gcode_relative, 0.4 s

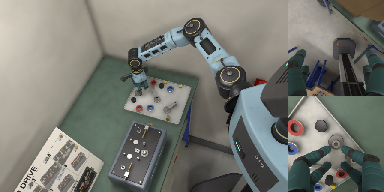R 335 -607 907, -1 -1 -100, 19 -98 1, 19, tips 19 -17 131, 19 18 131, -19 17 131, -19 -18 131. L 378 162 1217, 0 0 -100, 0 -100 0, 112, tips 19 66 131, 19 -66 131, -19 -66 131, -19 66 131. Base. Camera 419 207 1978, -7 -57 -82, -96 25 -10

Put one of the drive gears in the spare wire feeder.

T1 G91 G1 X0.4 Y-0.2 Z-17.6 A0.4 B-0.3 C0.0 S19.2
